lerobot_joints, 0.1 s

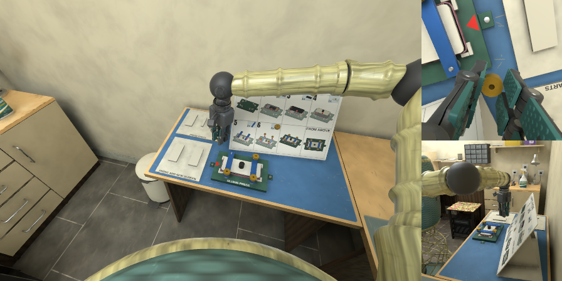R joints 104 35 74 113 -82 -79 -56, 657 -40 102, 0 0 -100, 74 67 0, 22. Torso joints 552. Base. Head 0 46. Camera 131 0 622, 70 0 -72, 0 -100 0
{"j1.pos": 104.4, "j2.pos": 34.7, "j3.pos": 74.5, "j4.pos": 113.0, "j5.pos": -81.9, "j6.pos": -78.8, "j7.pos": -56.2, "grip.pos": 20, "t1.pos": 551.7, "forward.pos": 0.0, "left.pos": 0.0, "turn_left.pos": 0.0, "pan.pos": 0.0, "tilt.pos": 45.7}

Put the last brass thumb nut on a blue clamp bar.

{"j1.pos": 103.7, "j2.pos": 36.5, "j3.pos": 75.5, "j4.pos": 114.6, "j5.pos": -82.6, "j6.pos": -79.7, "j7.pos": -82.2, "grip.pos": 11, "t1.pos": 550.8, "forward.pos": 0.0, "left.pos": 0.0, "turn_left.pos": 0.0, "pan.pos": 0.0, "tilt.pos": 45.7}
